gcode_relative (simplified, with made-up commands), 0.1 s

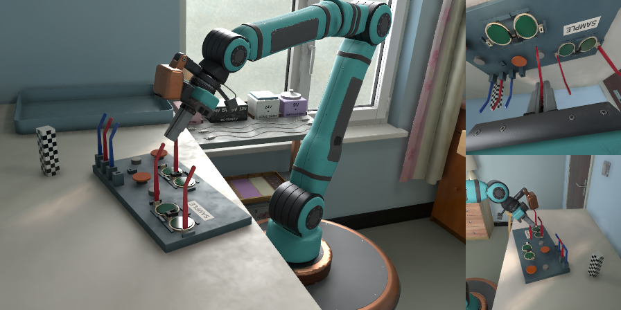R 462 210 158, 56 23 -79, -38 93 0, 4. Camera 545 1182 539, -21 -89 -40, -98 21 4

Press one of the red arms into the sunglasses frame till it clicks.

G91 G1 X-3.8 Y0.5 Z-4.0 A0.0 B0.0 C0.0 S0.0
